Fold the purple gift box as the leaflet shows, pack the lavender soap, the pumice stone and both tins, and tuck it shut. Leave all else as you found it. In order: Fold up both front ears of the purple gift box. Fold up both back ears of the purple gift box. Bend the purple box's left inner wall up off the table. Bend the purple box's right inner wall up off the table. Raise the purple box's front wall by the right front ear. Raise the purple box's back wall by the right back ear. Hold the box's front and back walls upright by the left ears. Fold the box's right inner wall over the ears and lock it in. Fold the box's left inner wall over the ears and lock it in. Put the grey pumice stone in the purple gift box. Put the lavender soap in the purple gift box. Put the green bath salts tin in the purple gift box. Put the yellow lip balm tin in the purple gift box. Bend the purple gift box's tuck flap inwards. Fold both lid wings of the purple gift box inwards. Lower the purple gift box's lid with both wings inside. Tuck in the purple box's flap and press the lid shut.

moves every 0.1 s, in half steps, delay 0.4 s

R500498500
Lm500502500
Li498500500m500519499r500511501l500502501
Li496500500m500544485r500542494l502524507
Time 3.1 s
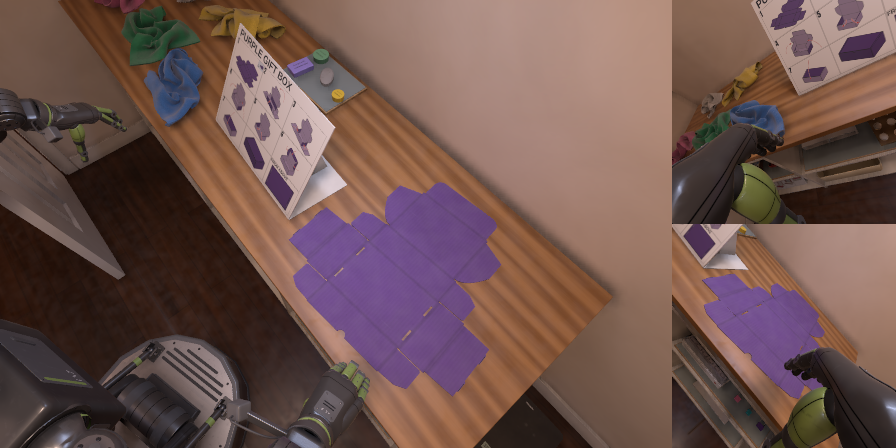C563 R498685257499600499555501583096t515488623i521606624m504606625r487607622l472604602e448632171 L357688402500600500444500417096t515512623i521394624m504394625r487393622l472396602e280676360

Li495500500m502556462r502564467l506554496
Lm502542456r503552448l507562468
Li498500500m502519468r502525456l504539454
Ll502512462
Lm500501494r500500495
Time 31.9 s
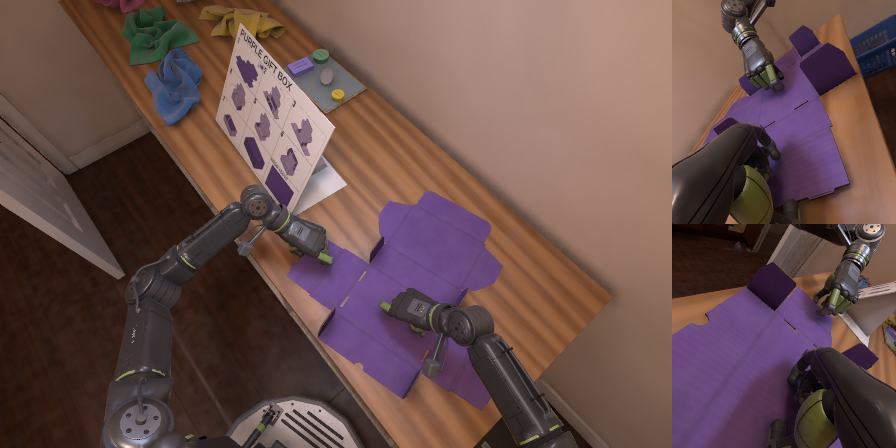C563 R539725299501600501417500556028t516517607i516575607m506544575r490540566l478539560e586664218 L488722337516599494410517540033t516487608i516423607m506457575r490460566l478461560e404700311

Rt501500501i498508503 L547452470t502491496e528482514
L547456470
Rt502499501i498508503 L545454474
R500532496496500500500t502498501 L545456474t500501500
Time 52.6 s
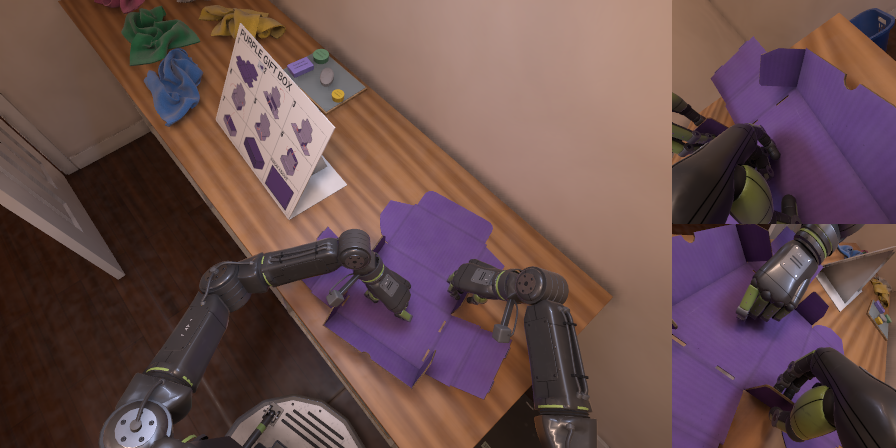C563 R575712311515599498419514557011t516534624i524560625m506560625r490540566l479539559e580658227 L532724307502600501417501556028t515483607i516423608m506457575r490460566l478461560e443698313

Rt500501500i500498500m500499500
R499496494502500499500t501507497i499497498m500498498l500500499
R492492486503500496500t501513495i498495498m500495497r500500497l500500498
R490490481504500495500t502517493i498493497m499493496l500500497
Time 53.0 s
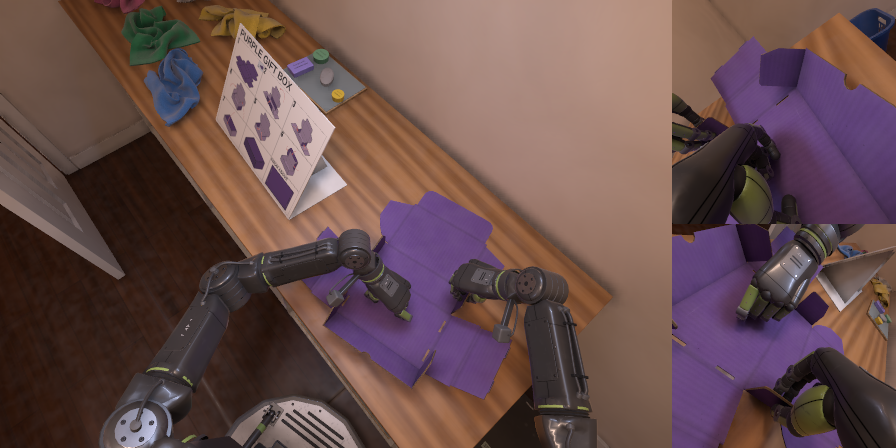C563 R575712311515599498419514557001t515538625i524554626m506554626r490540566l479539559e580658227 L532724307502600501417501556028t515483607i516423608m506457575r490460566l478461560e443698313

R486492478507500496500t502515494r500500497
R484494475507500496500t503515495i498492497m499493497r500500497l501501497
R479496470506500494500r500500497
R478500467506500494500t505515495r500500497l501501498
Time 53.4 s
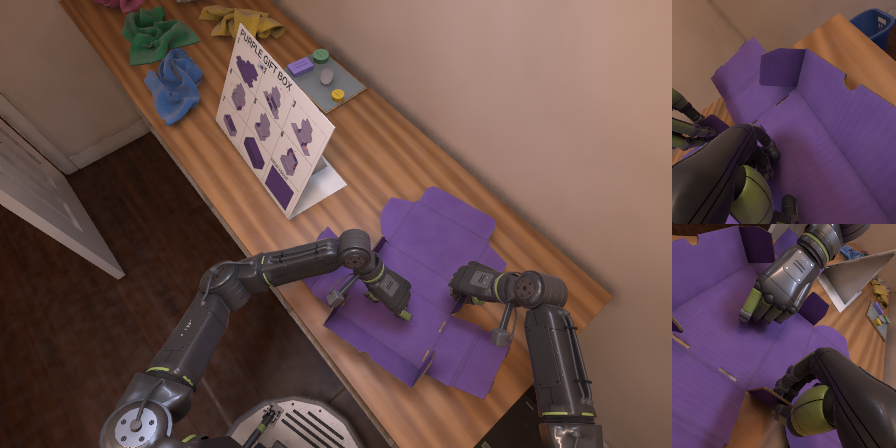C563 R574711309518598501420514558000t514539624i524553626m506553625r490540564l479539558e583656223 L532724307502600500417501556028t515483607i516423608m506457575r490460566l478461560e443698313

R476506463506500494500t506516494r500500497l500500498e518486454 Li499494503
R475514461506500494500e516486457 Lt498503502
R476520463508500494500i499494497r500501498l500500498
R478528467506498494500
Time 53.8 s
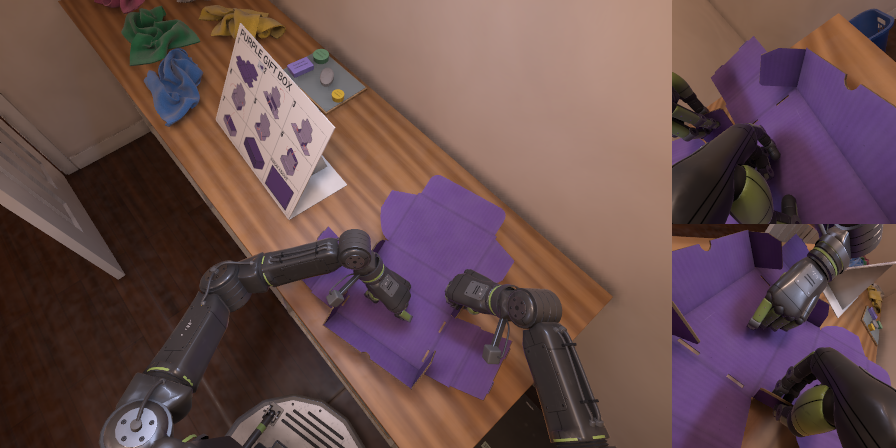C563 R570709304522597507420514559000t512539624i523552625m506552625r490540560l479540555e587653214 L532724307502600500417501556028t515483607i516423608m506457575r490460566l478461560e443698313

R482532471505498497500
R487532475505500497500r499501499l500501499
R490532481504502495500
R493524488
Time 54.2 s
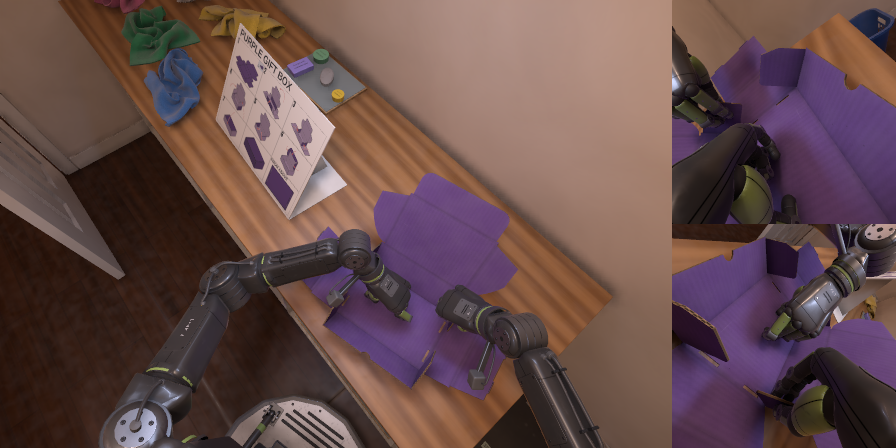C563 R566711297526595514421513560000t512539624i523552625m506552624r490540558l479540553e589651207 L532724307502600501417501556028t515483607i516423607m506457575r490460566l478461560e443698313

R500516496t506516494r500501499l500501499
R504512498498500501500 Li499495503
hold
Rr500502499
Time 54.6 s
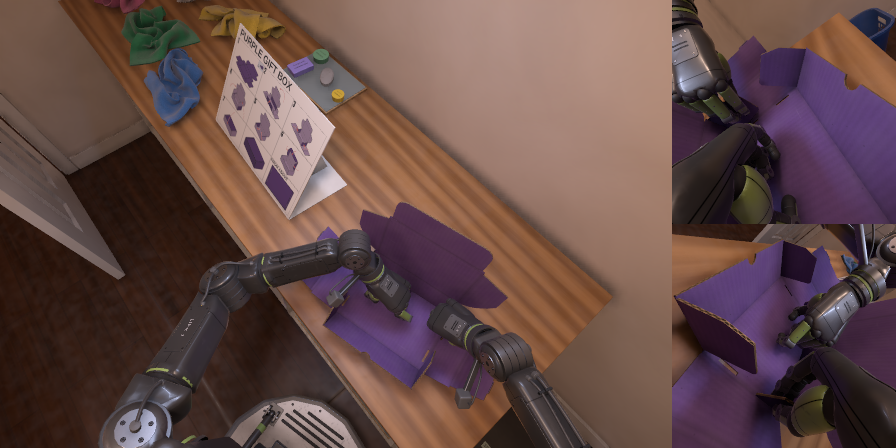C563 R562715293529594519421513560000t513539624i523552625m506552624r490541557l479541552e591652202 L532724307502600501417501556028t515483607i516423607m506457575r490460566l478461560e443698313

L496530500
L494492501
L490448503t498503502i499495504e502468512
R502508499 L485410501501502502500i500499501e501450518
L473398496505502504500t502492499i502511496m500500498r500500498l501500498e498448517
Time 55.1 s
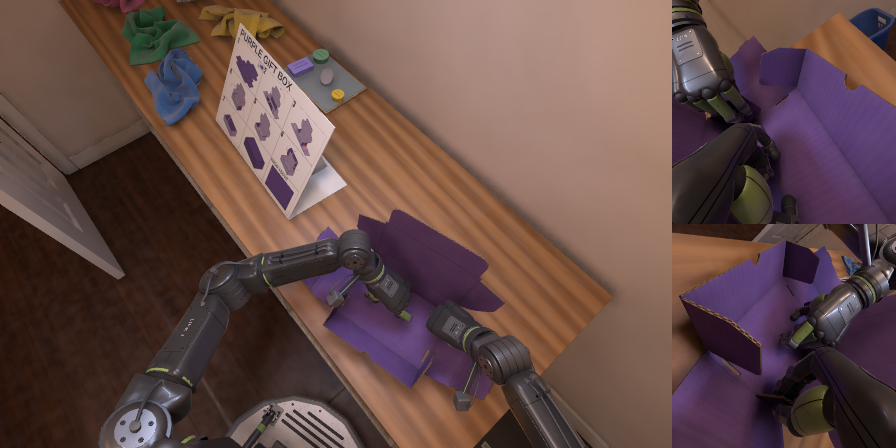C563 R562715293529594520421512560000t514539624i523552625m506553624r490542556l478542551e592652201 L532724307502600501417501556028t515483607i516423607m506457575r490460566l478461560e443698313

L449412485507500510500t503483496i503519492m500500497r500500497l501500497e484452517
L428430475508500514500t504478493i504522490m500500497r500500497
L419438471509500518500t501504499i499495501m500500501r500500501l500500501
L423446471511500517500t500512501
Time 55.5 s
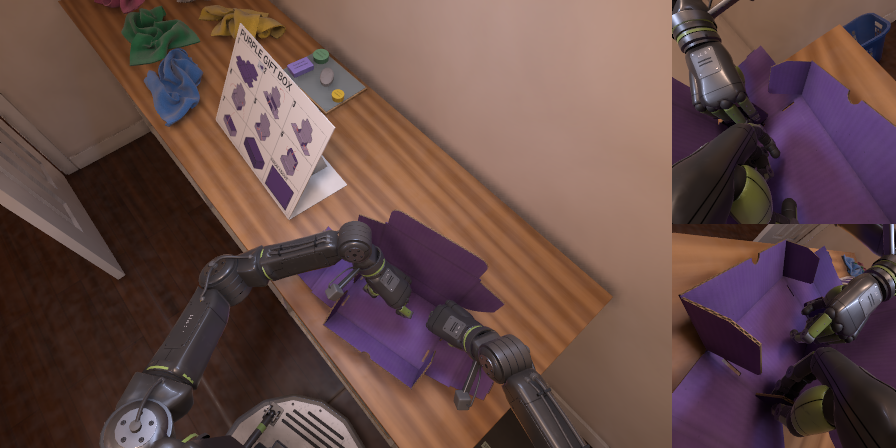C563 R562715293529594519421512560000t514539624i523552624m506553624r490543556l478542551e592652201 L529711307499600501418499557033t513485609i515419610m506457575r490460566l478461560e443690316

L451466481
Lm500500501
L497498499499500503500
hold
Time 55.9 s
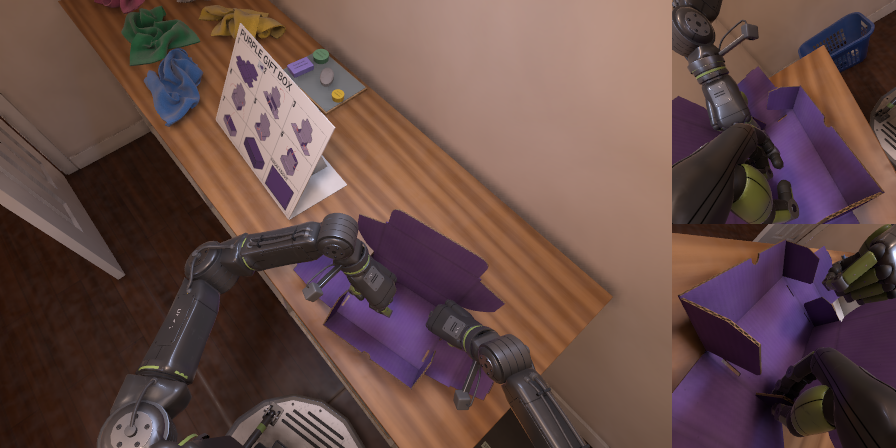C563 R562715293529594519421512560000t514539624i523552624m506553624r490543556l478542551e592652201 L516698303490599507418488556006t517468604i519438603m506457572r490460564l479461558e438683318

hold
hold
hold
L498498496
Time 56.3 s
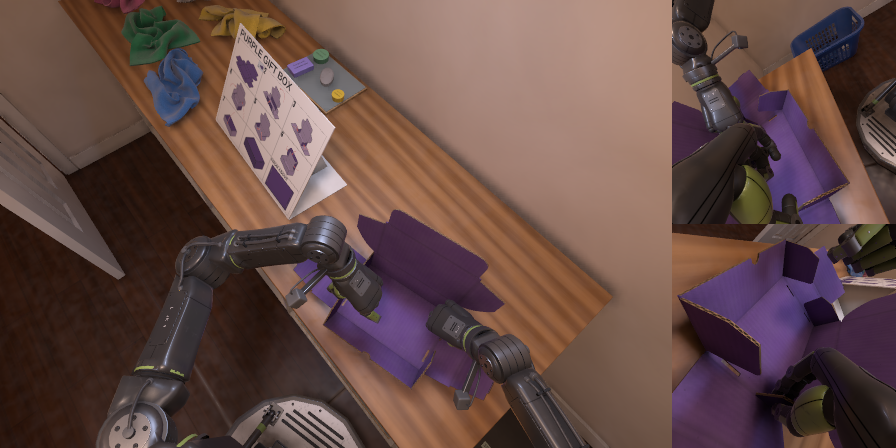C563 R562715293529594519421512560000t515539624i523552625m506553624r490543556l478542551e592652201 L509694301486598510419483556027t516482606i516424608m506457574r490460566l479461559e435680319

L500496496
hold
L499498498
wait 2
Lt504498501i500497502m500500501
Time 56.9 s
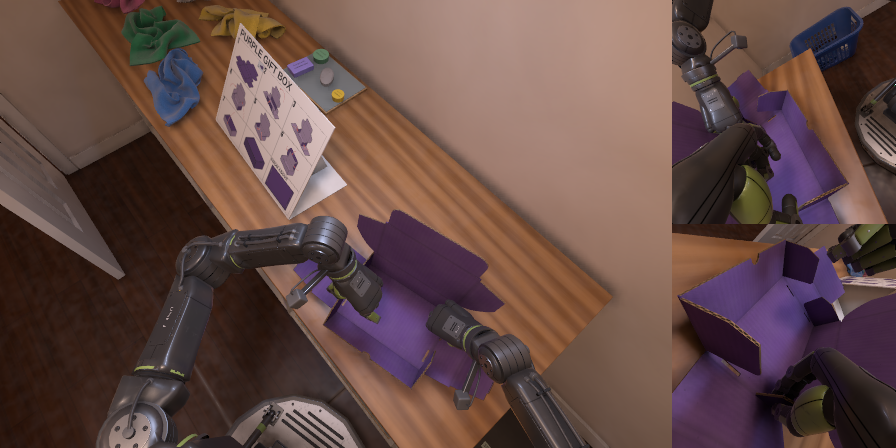C563 R562715293529594519421512560000t515539624i523552625m506553624r490543556l478542551e592652201 L509694301486598510419483556027t516483606i516424608m506457574r490460566l479461559e435680319

Lt526485504i500481507m499501515r500501505l500500501
Lt546465497i503456504m498471545r498491535l499500516
Lt548446483i505447494m498419544r494449554l492479540
Lt527437469i508458487m499398515r493405532l482436537
Rt504517494i499495499m500495498 Lt498445468i508478487m500421487r493405497l481420511
Lt485465480i506488490r498441477l487438487
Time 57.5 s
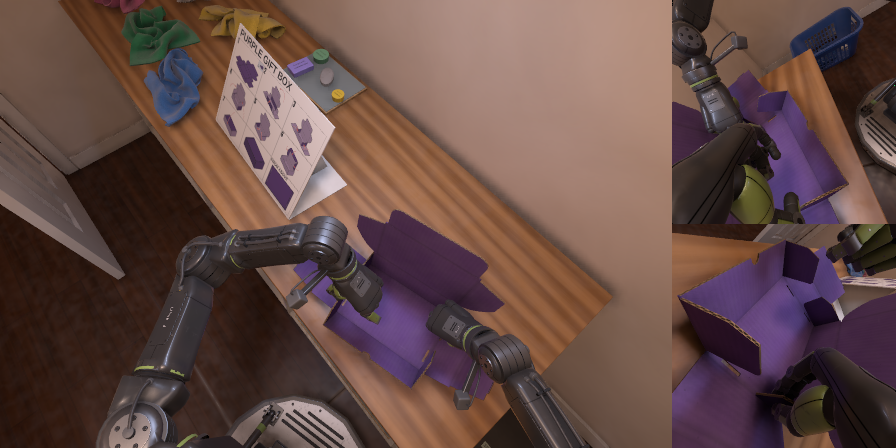C563 R562716293529594519421512560000t515539624i523552625m506553624r490543556l478542551e592652201 L509694301486598510419483556027t523480608i516419611m506457578r490460567l479461560e435680319

Lt489485491i503497497m500491493r500483488l496474484
Lt495497499i500515509m500508505r501499499l500494494
Lt502503503i498541514m500532513r502520512l502507505
Lt501504504i497551505m501553508r503544513l506527511
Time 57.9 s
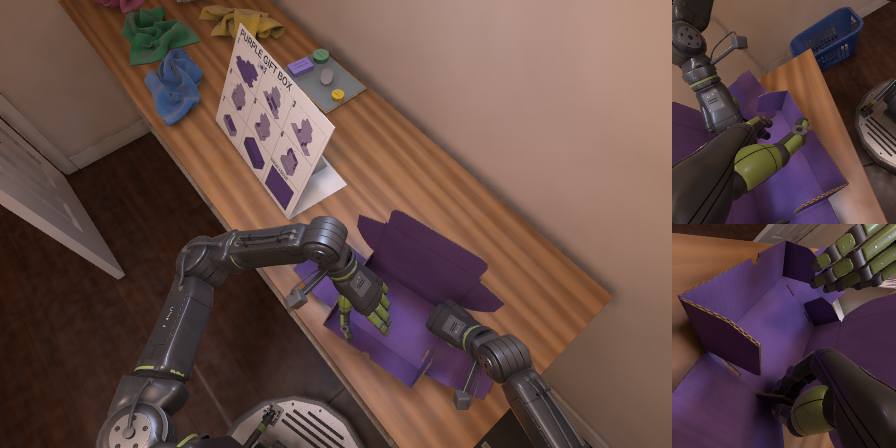C563 R562716293529594519421512560000t515539624i524552625m506553625r490543556l478542551e592652201 L509694301486598510419482556033t568406579i524362602m504356611r482366607l460393598e435680319

Lt504505504i498542496m501550497r504553503l508543506
Lt504504502i499521494m500530493r503543494l506539497
Li500508496r501522492l503524493
Li500503498m500505498l501510496
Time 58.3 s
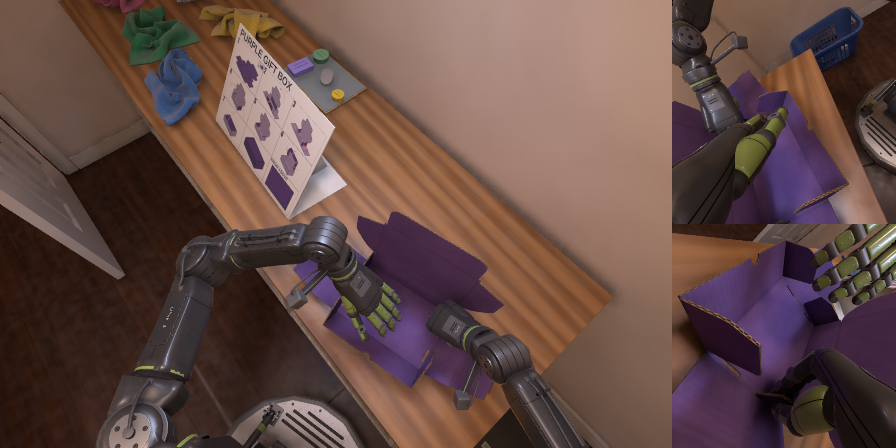C563 R562716293529594519421512560000t515539624i524552625m506553625r490543556l478542551e592652201 L509694301486598510419483556014t560399575i525377610m504364615r483363605l460381589e435680319

Lm500503498l501504498
L478498501502500504500l501502499
L437496502508502511500
L409496504511502517500e430470508
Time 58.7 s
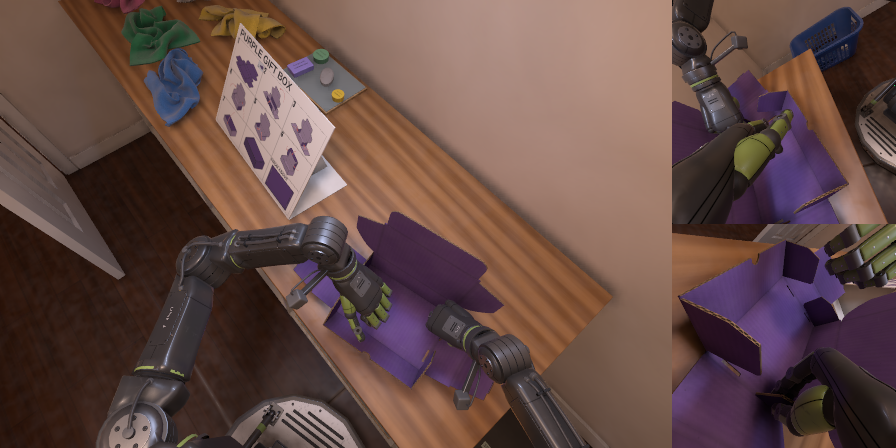C563 R562716293529594519421512560000t515539624i524552625m506553625r490543556l478542551e592652201 L509694301486598510419483556000t564404579i523419606m505413613r487421606l467429592e435680319

L403500505512500518500e421460506
L423514505510500515500e430468501
L462536505e455492497
L492544511502500504500
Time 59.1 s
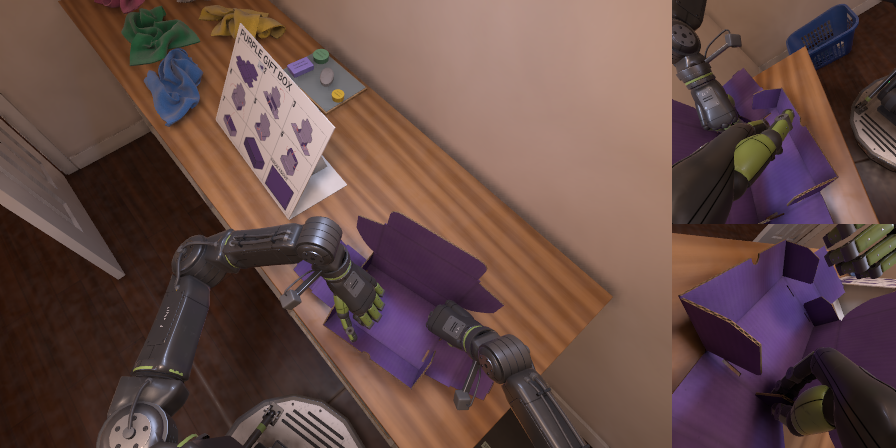C563 R562716293529594519421512560000t515539624i524552625m506553625r490543556l478542551e592652201 L503693301482598513420478556000t565404579i523420605m505416611r487422606l469431591e431680320

L510534519
L518518525
L521504527
L521502532
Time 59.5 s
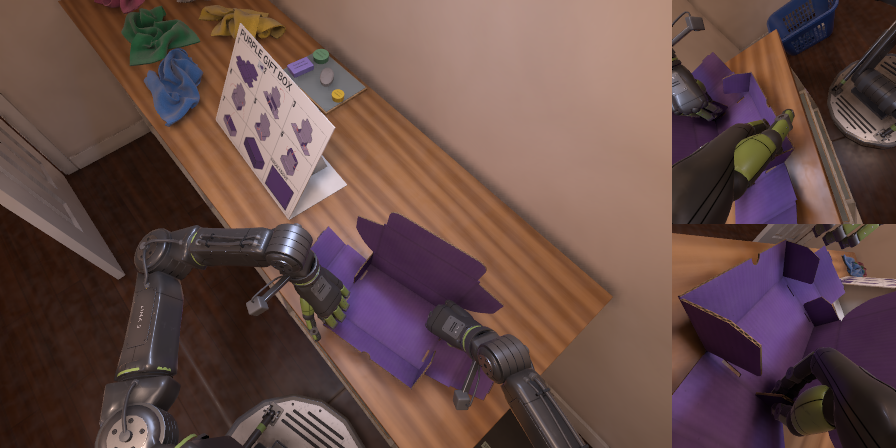C563 R562716293529594519421512560000t515539624i524552626m506553625r490543556l478542551e592652201 L487698303473594520423466554000t565404579i523420605m505416611r487422606l468432591e416675320

L522504533m500498502
L521506532m500497502
L521506532
L521508532
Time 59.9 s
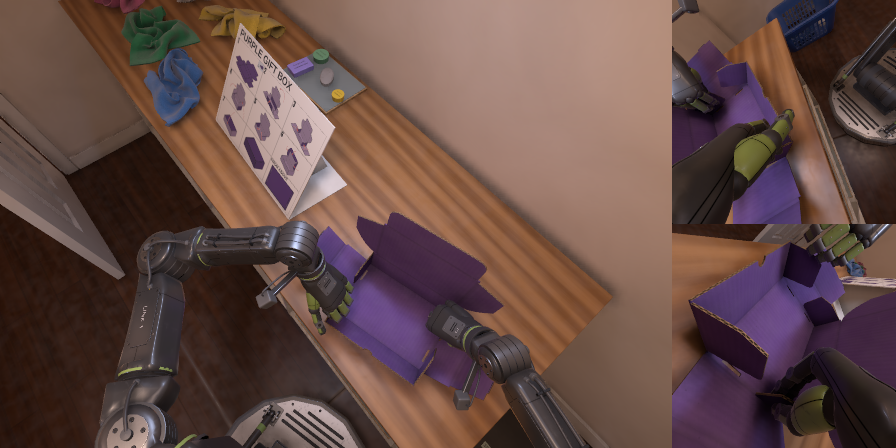C563 R562716293529594519421512560000t515539624i524552626m506553625r490543556l478542551e592652201 L491701308473594520423466554000t565404579i523420605m505418610r487422606l468432591e419676320

L521512530m499498501
L520514528
L519516526
L517518523m500498501
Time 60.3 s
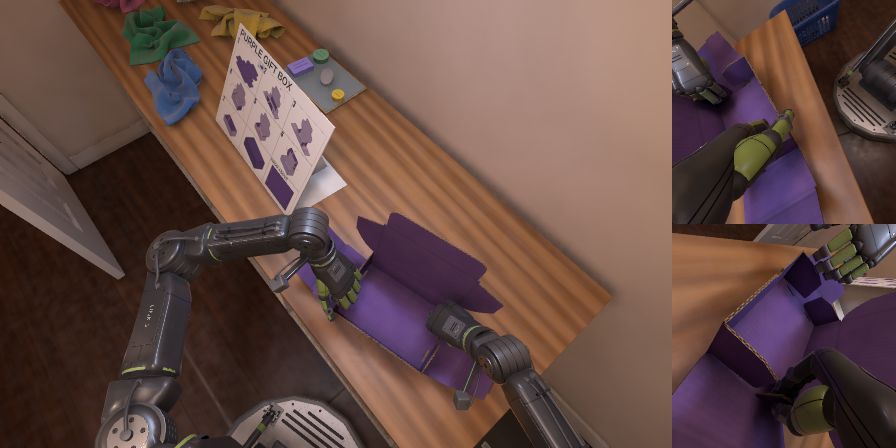C563 R562716293529594519421512560000t515539624i524552626m506553625r490543556l478542551e592652201 L495702315473594520423466554000t565404579i523420605m505416611r487422606l468432591e423676320

L513518520
L510518515
Ri498494497m499495498 L505524509m500501499
L501526502i500498502
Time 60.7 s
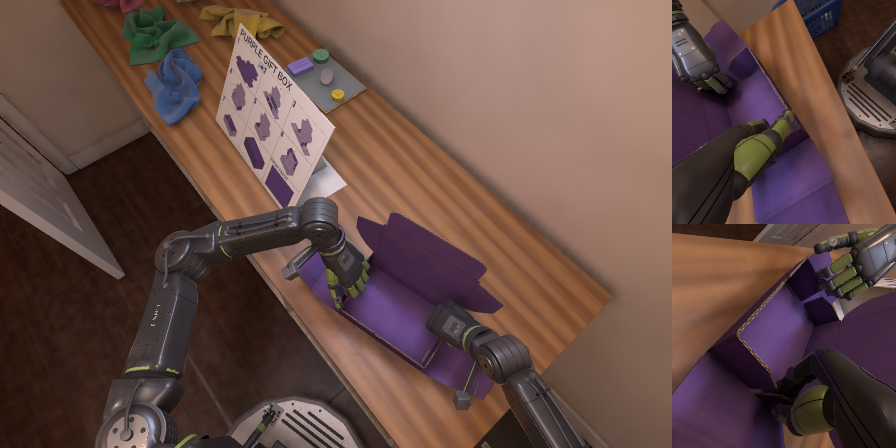C563 R562716293529594519421512560000t515539624i524552626m506553625r490543556l478542551e592652201 L500705322472594520423466554000t565404579i523420605m504416611r487422606l468432591e428677320

hold
Li501496503m500501500r499497502
Lr499496502
Li502495503
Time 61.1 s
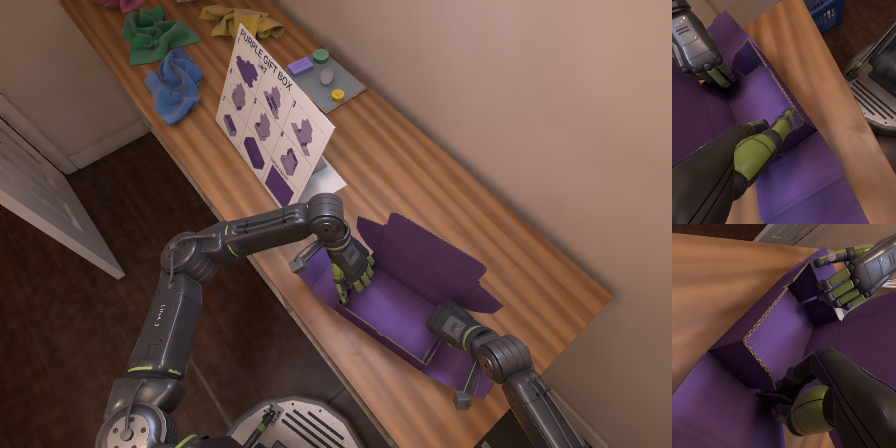C563 R562716293529594519421512560000t515539624i524552625m506553625r490543556l478542551e592652201 L502707324474594520423467554000t565404579i523422603m504414612r487423605l468432591e429678320

Rt502508497i499497499m500497499 Li502495503r498496502
Rt500499500i500499500m500499500 Lr498496502
Rt500498500i500502500m500502500 Li502494504r498496503
Rt500496500i500505500m500505500
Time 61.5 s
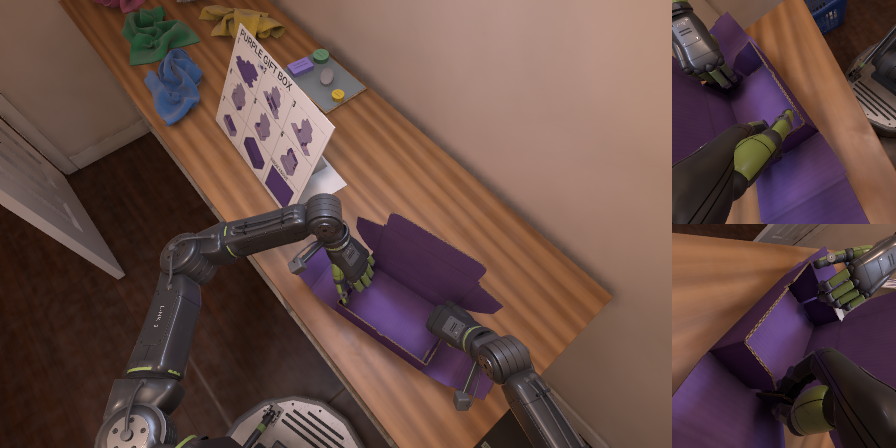C563 R562716293529594519421512560000t514540624i523553625m506553625r490543556l478542551e592652201 L503708324475595519422469554000t565404579i522422603m505416611r488424605l468432591e428678320

Rt501491500i501514501m500511500r500499502l500499501 Li503494503r497496503
Rt501490500i500512500m500512500r500496504l501498505
Rt501493500i500508500m500508500r500499505l500499504 Lr497496502
Rr500499503l501498504
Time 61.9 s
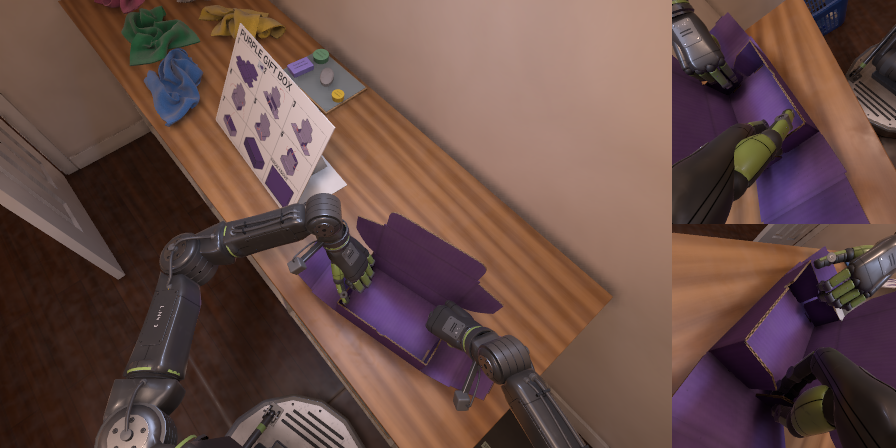C563 R562716293529594519421513560002t514537624i523553625m506554625r490543556l478542551e592652202 L503707324476595519422469554000t565404579i522421605m505416611r488422605l468432591e428678320

Rr500500506l500499504 Lr498495502
Rr500499505l501499504
R498478496t500493500i500507500m500506500l500501503 Li503498502r498495503
R494440492r500500502l500500502
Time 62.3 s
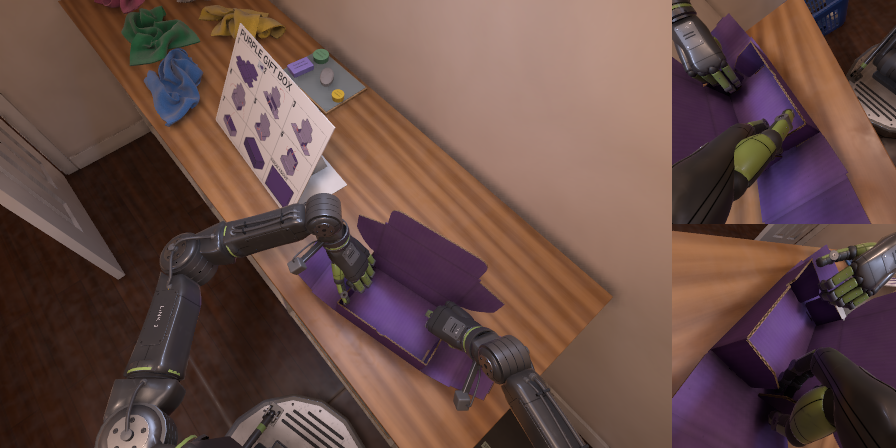C563 R563717293529594518421513560022t515528624i523565625m506566625r490541559l478540554e592652202 L503707324476595519422469554000t565404579i523418605m505416611r487423605l468432591e428678320

R491414487l500500501e496462480 L492524502i502499502
R493406483t500498500e495462478 Li502499502
R510418472499498507500t500490500i500510500m500511500e501476463 L492524502501500511500
R536438458498498517500t500478500i500522500m500523500
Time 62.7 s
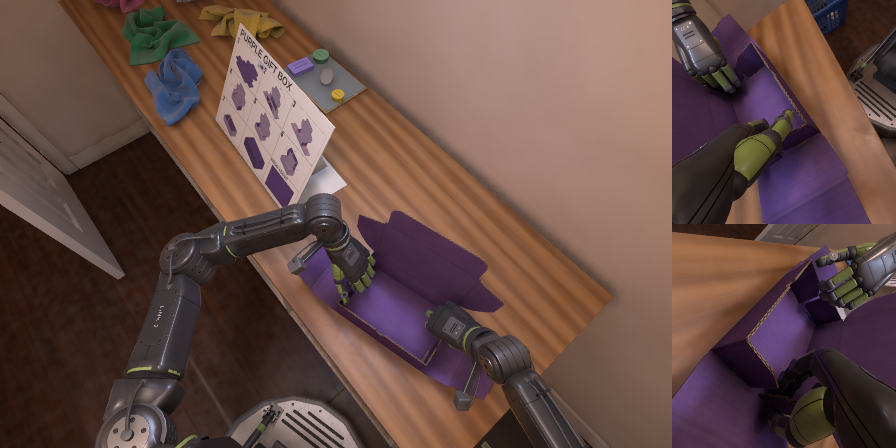C563 R563713292529594518421513560029t515525624i523569625m506569625r490540565l479539559e592650200 L503707324476595519422470554000t565404579i523418605m505416611r487422605l468432591e428678320

R558460448496498522500t500471499i500528500m500532500
R573476445498496526500t500475498i500521499
R576486443498496526500 Li502498501r497495503
R578490442496496527500t500494499i500505499e507528453
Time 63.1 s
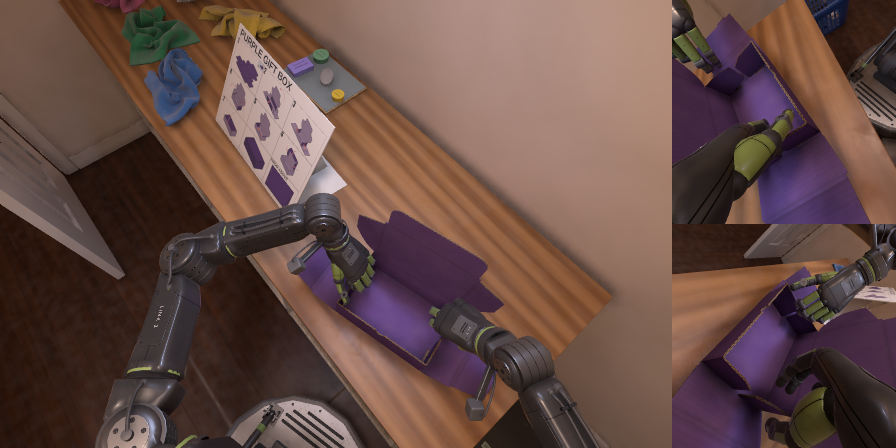C563 R562697288527594519421511560040t515520624i523574625m506574625r490540566l478539560e591645195 L503707324477595519422470554000t565404579i523420605m505416611r487422606l468432591e428678320

R576490443496496527500e503520464
R576490443496498527500e503520471
R574490444496498527500e502518483 Li502497502
R574490444498496526500e503512496 Lr498496502
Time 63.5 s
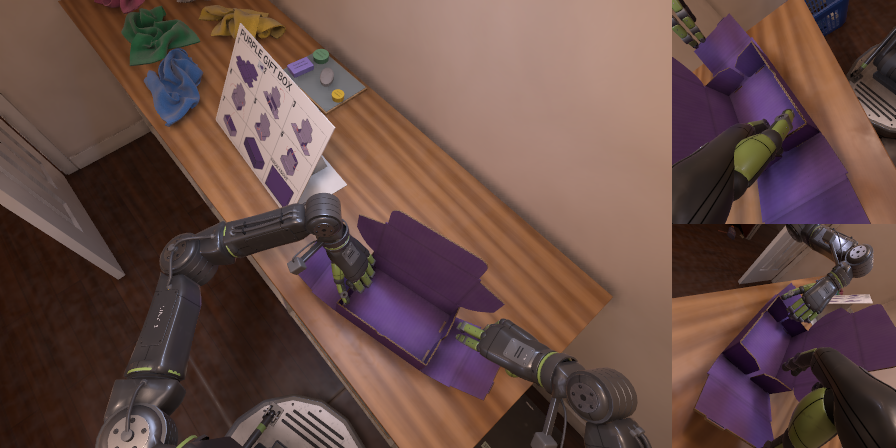C563 R578690274507598518418495558096t515488623i524603625m506606625r490540566l478539560e595653180 L503707324476595519422470554000t565404579i523420605m505416611r487422606l468432591e428678320

R559492457498496522500 Le504498500
R526496481
R503498501498500501500
Li502497502
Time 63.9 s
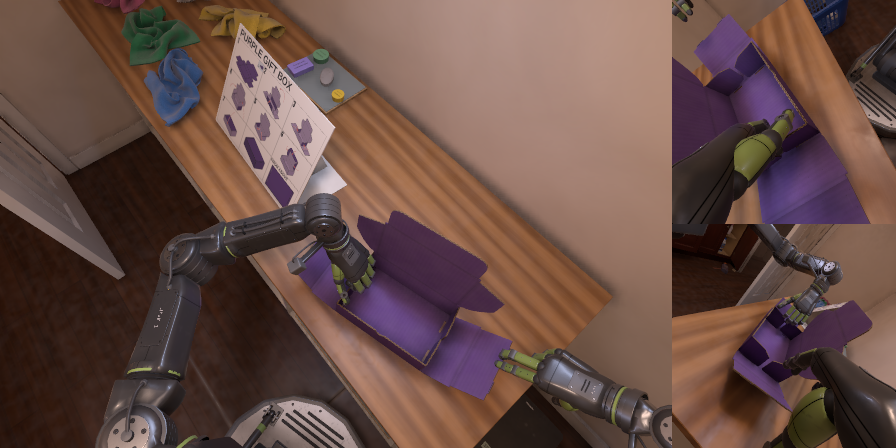C563 R594688261486598516420479556096t515488623i524606624m506606625r490540566l478539560e595656175 L503707324476595519422470554000t565404579i523420605m505416611r486422606l468432591e428679320

hold
R499500503 Li502496502
hold
hold
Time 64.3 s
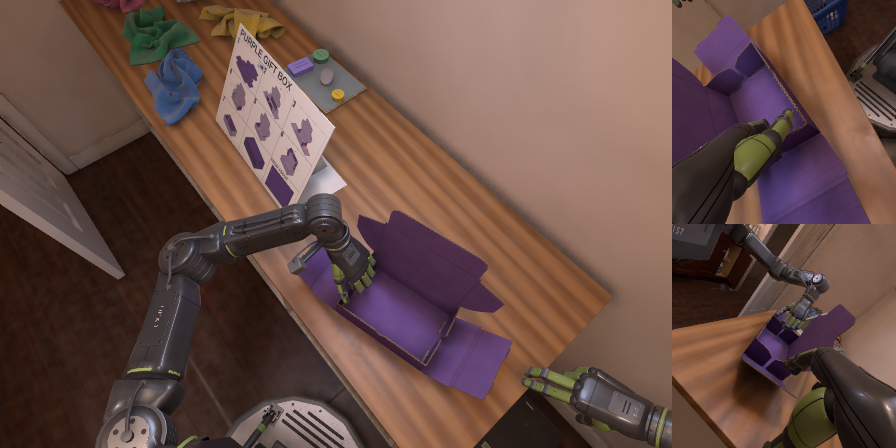C563 R600687257478596516421473555096t515488623i524606624m506606625r490540566l478539560e595656176 L503707324476595519422470554000t565404579i523420605m505416611r487422606l468432591e428678320

R497500504
hold
Li501497502
hold
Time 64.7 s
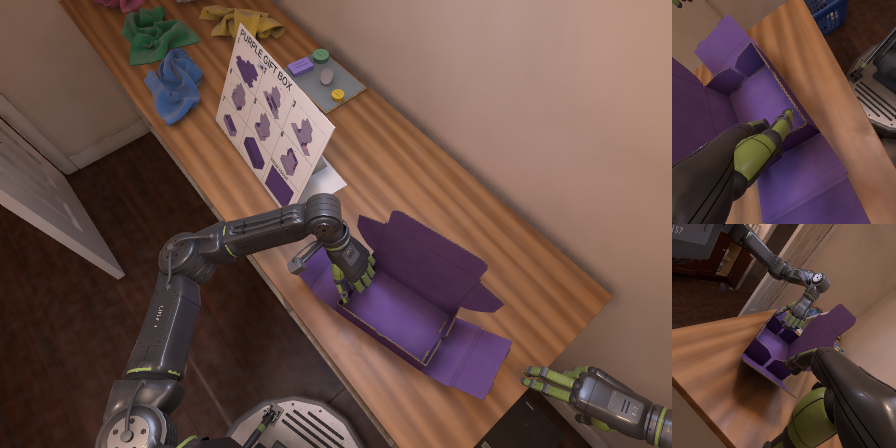C563 R599687257479596515421474555096t515488623i524606624m506606625r490540566l478539560e595656176 L503707324476595519422470554000t565404579i523420605m505416611r487422606l468432591e428678320

Lr499496502
hold
Li502498502
hold
